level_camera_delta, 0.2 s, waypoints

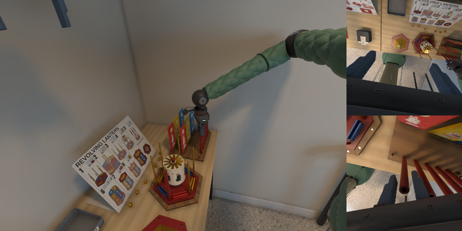R 109 534 756, 0 100 0, -16 0 99, 30. L -267 -36 361, 0 100 0, 39 0 92, 110. Base. Camera 710, -5 48 88, 100 9 0

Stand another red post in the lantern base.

R499500500500500500470 L500500500500500500500 B500500500
